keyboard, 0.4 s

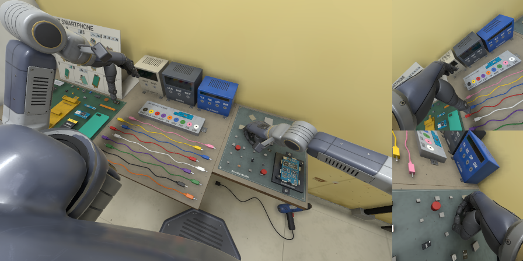R 223 573 335, -1 100 3, -41 -3 91, 0, tips 17 35 106, 19 56 108, 6 44 71, -10 40 64, -21 39 57. L -229 336 407, 0 100 0, -37 0 -93, 96, tips 15 12 123, 21 -106 124, 4 -106 125, -13 -107 122, -28 -104 102. Base. Camera 571, 0 83 56, 100 0 0

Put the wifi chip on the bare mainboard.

R> d24 r25 s30 q8 x1 thumb 1 2 -1 middle 0 0 -4 ring 0 0 -3 little 1 1 -3
